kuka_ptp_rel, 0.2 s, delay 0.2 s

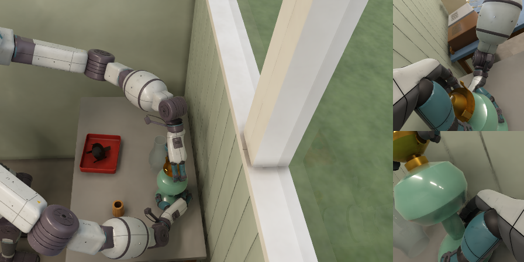R joints 94 35 -121 61 -145 -40 -73, 808 -115 771, -18 85 -49, 95 28 14, 81, tips 30 8 154, 30 104 155, 9 116 154. L joints 88 16 -62 75 77 -68 -26, 809 -114 967, 1 -1 -100, -28 96 -1, 74, tips 22 -9 153, 30 -106 154, 6 -102 154. Torso joints 483. Base. Camera 716 -1026 2292, 11 64 -76, 99 -5 10

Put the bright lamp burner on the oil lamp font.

R: GRIP(66.5)
L: PTP_REL {A1 -0.06, A2 0.08, A3 0.00, A4 0.11, A5 -0.01, A6 0.03, A7 0.01}
L: GRIP(78.4)
L: SET_thumb({thumb_x 0.4, thumb_y 1.9, thumb_z -0.1})
L: SET_index({index_x 0.2, index_y -2.5, index_z 0.0})
L: SET_middle({middle_x -0.1, middle_y -2.2, middle_z 0.1})
